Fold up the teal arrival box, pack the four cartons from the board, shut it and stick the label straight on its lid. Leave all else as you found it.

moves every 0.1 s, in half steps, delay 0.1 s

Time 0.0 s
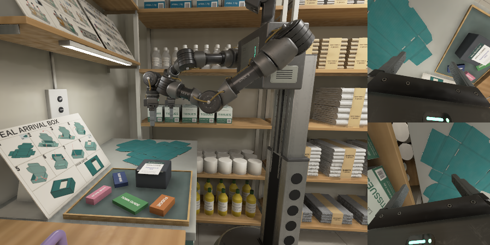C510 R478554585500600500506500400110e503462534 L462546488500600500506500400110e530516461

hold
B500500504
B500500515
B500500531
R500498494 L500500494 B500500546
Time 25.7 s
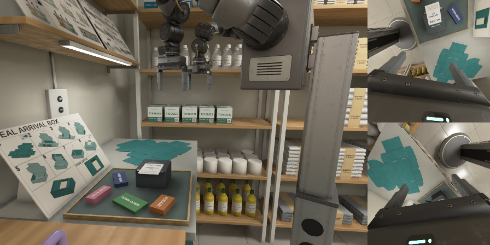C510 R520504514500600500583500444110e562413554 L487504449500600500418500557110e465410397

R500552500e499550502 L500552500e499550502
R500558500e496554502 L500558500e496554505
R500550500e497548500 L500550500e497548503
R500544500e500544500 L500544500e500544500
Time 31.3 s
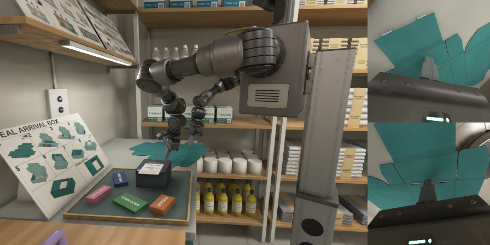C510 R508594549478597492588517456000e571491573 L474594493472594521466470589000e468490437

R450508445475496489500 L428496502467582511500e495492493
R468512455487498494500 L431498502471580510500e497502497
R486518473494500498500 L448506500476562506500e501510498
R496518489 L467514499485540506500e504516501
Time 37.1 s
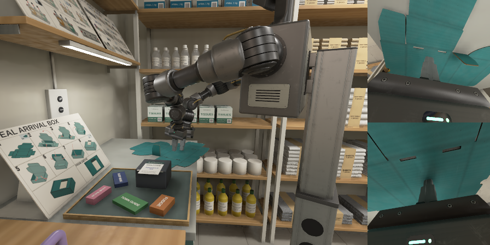C510 R497597536485595473590502457000e558497562 L490587504492598516412485545000e473502440

L614518501e546496554
L614520501498500499500e553504555
L607522503e558518549
L577530502e547526531
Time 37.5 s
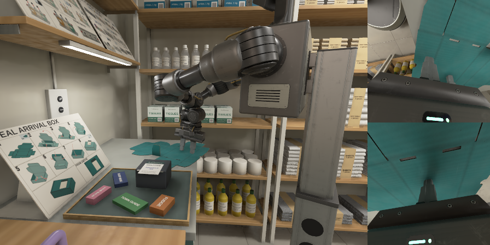C510 R497597536485595473590502457000e558497562 L515591504492598516411485544000e483502451

L544536500
L514526499
L502510501
L496502502
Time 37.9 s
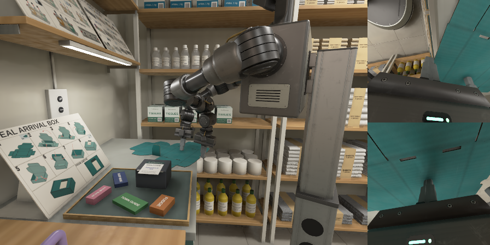C510 R497597536485595473590502457000e558497562 L527596504492598516411486544000e490507455

hold
L497504503
L495522503
L493538505500502500500
L484530510
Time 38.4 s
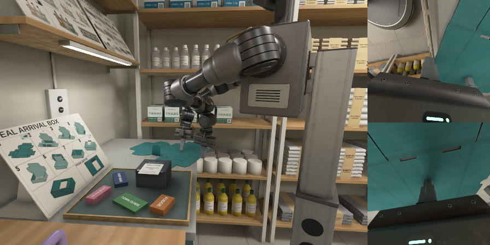C510 R497597536485595473590502457000e558497562 L526598504492598516411486544000e490508455

L477510512
L481490510
L486478507
L489472507504500498500
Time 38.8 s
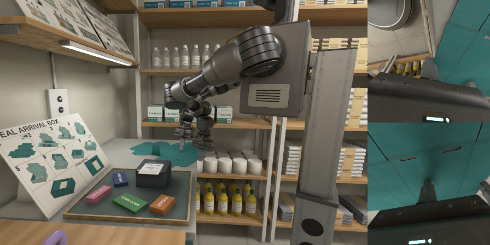C510 R497597536485595473590502456000e558497562 L524601505492599515412486545000e490509454

L488472508505498497500
L487470510507498498500
L485470511507500498500
L484472510507500498500
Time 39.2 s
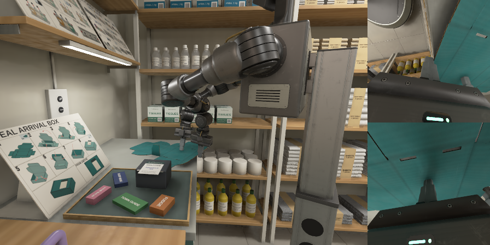C510 R496597536485595473590502456000e558497562 L523595506494598518411487544000e487506453

L483474511507500498500
L480476512505500497500
L480478512505500497500
L480480512504498498500
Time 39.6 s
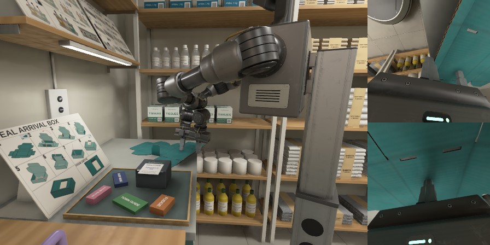C510 R496597536485595473590502456000e558497562 L520590507496598522411487544000e483504450

L480486512504498498500
L473492517505500494500
L465498520505502491500
L454504524502502488500
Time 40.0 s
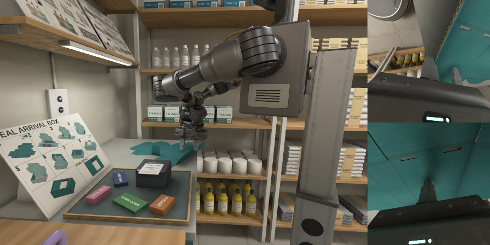C510 R496597536484595473590502456000e558497562 L516587509499597525411488544000e480502448

L451508524496502486500e489492491
L455510522493502486500
L460512519493502489500
L470514514
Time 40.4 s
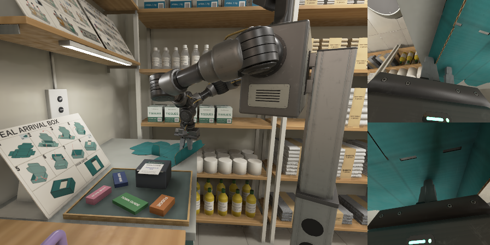C510 R496597536484595473590502456000e558497562 L508588514509597523411497546000e478501446

L479510509
L495498493499498510500
L509484474500496518500
L526478444502494525500
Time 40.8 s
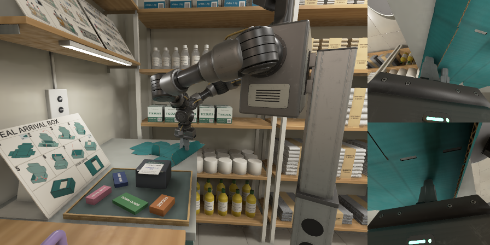C510 R496597536485595473590502456000e558497562 L505589515509597522411498546000e478501446

L536480420504494532500
L525494411504496529500e494490498
L505510413503496524500e494482500
L484526416505496519500e489490491
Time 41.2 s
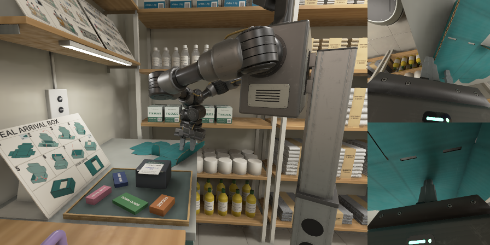C510 R496597536485595473590502456000e558497562 L512585500489596525412479542000e476499445

L472536422504498517500
L459544434504498514500
L454548446504498514500
L466534469
